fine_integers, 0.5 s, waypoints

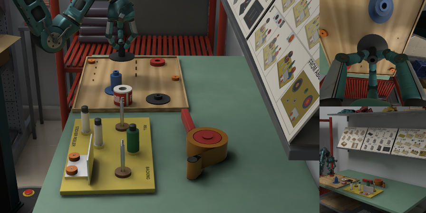R 337 260 135, 0 0 -100, -100 4 0, 18, tips 0 -18 152, 15 9 152, -15 8 152. Base. Camera 1012 -1202 688, -31 84 -44, 94 35 1
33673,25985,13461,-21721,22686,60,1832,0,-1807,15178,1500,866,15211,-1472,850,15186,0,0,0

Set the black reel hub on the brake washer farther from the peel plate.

45560,11475,17572,-18620,25304,-34,357,0,-817,14666,200,-34,14410,-216,46,14479,-9,-3,1
